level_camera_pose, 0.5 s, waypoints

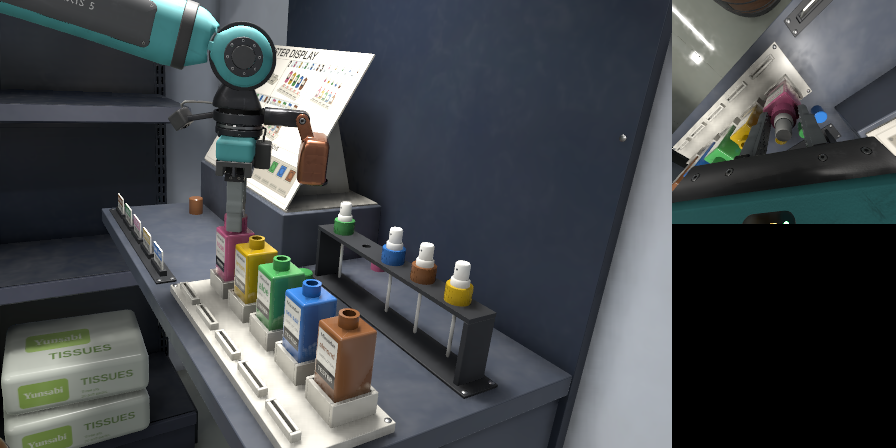R -124 240 737, -1 100 0, -7 0 100, 39. Camera 1165, 3 31 95, 100 -9 0
R469560434499600500493500600039

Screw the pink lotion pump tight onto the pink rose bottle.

R469560434500600500406500533039
